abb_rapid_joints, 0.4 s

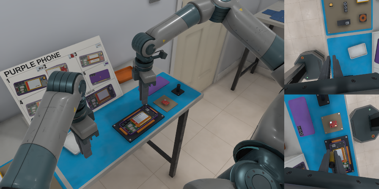R joints 115 7 -109 94 -66 73 13, 558 57 929, 1 0 -100, -92 39 -1, 14. L joints 104 69 -83 119 -76 104 -38, 476 391 976, 0 0 -100, 100 0 0, 9. Torso joints 583. Base. Camera 83 537 1545, 53 -53 -66, -70 -71 0
T_ROB_R: MoveAbsJ [115.2,6.9,-109.4,94.3,-65.8,73.5,12.8], vmax, fine, tool0;
T_ROB_R: g_MoveTo 14.1;
T_ROB_L: MoveAbsJ [103.5,68.7,-83.3,119.1,-76.1,104.3,-37.7], vmax, fine, tool0;
T_ROB_L: g_MoveTo 9.1;
Set_torso [583.2];
Set_base [0.0,0.0,0.0];

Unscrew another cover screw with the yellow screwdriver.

T_ROB_R: MoveAbsJ [109.3,8.5,-102.4,94.1,-71.4,79.5,-46.5], vmax, fine, tool0;
T_ROB_R: g_MoveTo 0.0;
T_ROB_L: MoveAbsJ [103.6,68.6,-83.3,119.0,-76.1,104.3,-37.8], vmax, fine, tool0;
T_ROB_L: g_MoveTo 9.5;
Set_base [0.0,-0.1,0.0];
